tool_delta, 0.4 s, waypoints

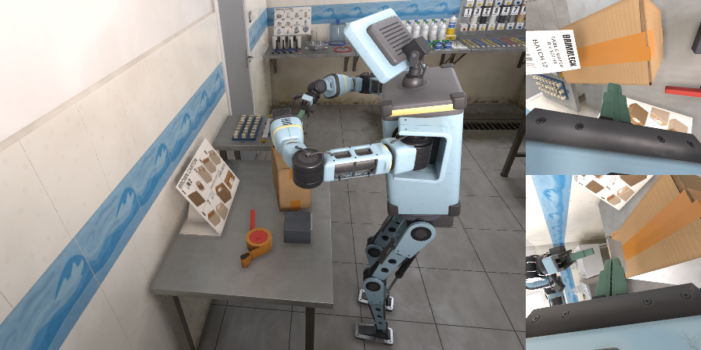R 114 688 1443, -52 52 -68, 10 83 56, 0. L 37 717 1260, 0 88 48, -35 45 -82, 0. Base. Camera 1044, -4 56 83, 100 7 0

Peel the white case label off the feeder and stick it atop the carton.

R492483523509477487499 L521472502492503558501
